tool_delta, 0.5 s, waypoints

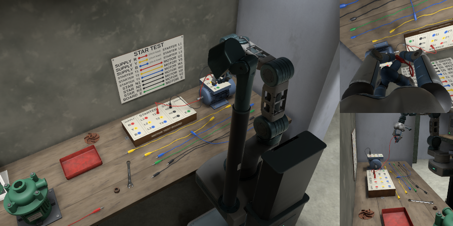R 186 915 1259, -16 96 25, -84 -26 47, 0, tips 0 -17 157, 25 0 161, 0 -23 98, 3 0 143. Base. Camera 2006, -4 67 74, 100 7 0

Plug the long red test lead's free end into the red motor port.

R384548521490498540501i482500492m500499500r507500495 B500500500
